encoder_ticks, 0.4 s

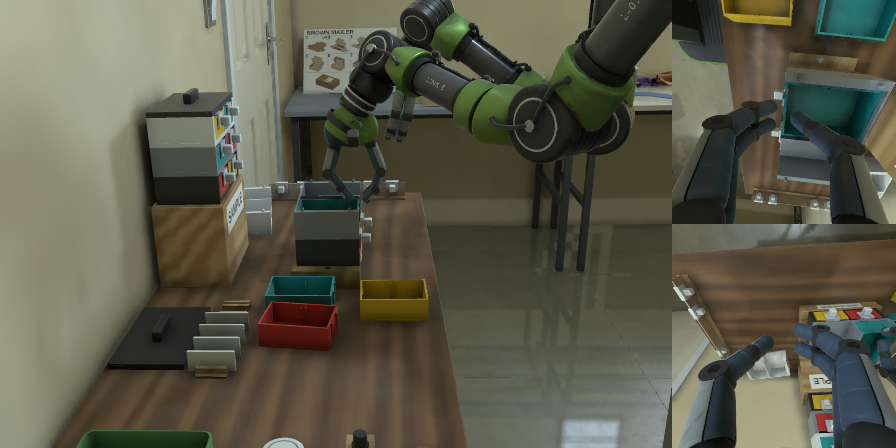R joints 22 -7 131 -30 -94 -120, 412 -404 217, 24 1 -97, -4 100 0, 22, tips 0 -20 145, 12 19 146, -12 19 146. L joints -51 28 76 -27 -81 -131, 482 -208 153, -7 1 -100, 100 -2 -7, 14, tips 0 16 145, 12 -16 146, -12 -16 146. Torso joints 667. Base. Camera 449 987 542, 6 -94 -35, -100 -5 -3
2304,1971,3542,1702,982,680,22,0,-20,145,12,19,146,-12,19,146,1466,2366,2914,1736,1131,555,14,0,16,145,12,-16,146,-12,-16,146,667,0,0,2048

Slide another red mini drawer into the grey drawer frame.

2109,1971,3548,1696,951,652,22,0,-20,145,12,18,146,-12,19,146,1525,2264,3163,1709,978,584,15,0,16,145,12,-15,146,-12,-16,147,667,0,0,2048
